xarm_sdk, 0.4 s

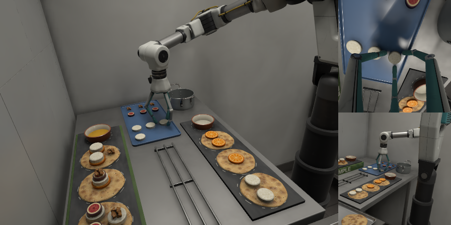R 494 -381 20, 0 0 -100, -95 30 0, 54, tips 0 -33 199, 29 17 200, -29 17 200. Base. Camera 757 447 499, -30 -84 -45, -93 37 -7
arm.set_servo_cartesian([494.0, -381.0, 20.3, 180.0, 0.1, -107.7])
arm.set_gripper_position(262)
arm.move_thumb(0.0, -33.4, 199.4)
arm.move_index(28.6, 16.7, 199.8)
arm.move_middle(-29.0, 16.9, 199.7)
base.move(0.0, 0.0, 0.0)

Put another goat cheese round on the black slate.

arm.set_servo_cartesian([493.4, -380.7, 16.2, 180.0, 0.1, -107.7])
arm.set_gripper_position(243)
arm.move_thumb(0.0, -30.3, 199.4)
arm.move_index(25.6, 14.7, 199.8)
arm.move_middle(-26.0, 14.9, 199.7)
base.move(0.0, -0.1, 0.0)
